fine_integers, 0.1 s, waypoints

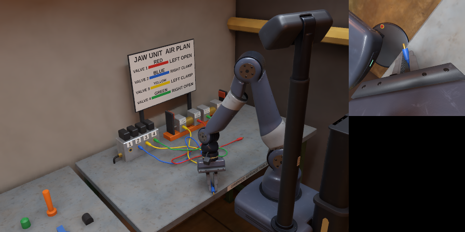R 256 189 15, -28 20 -94, 58 81 0, 14. Base. Camera -505 933 868, 72 -54 -43, -63 -78 -7
25637,18868,1473,-8563,-26671,-1518,1424,0,0,0

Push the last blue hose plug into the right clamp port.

25512,18769,1338,-8567,-26669,-1407,0,11,24,3
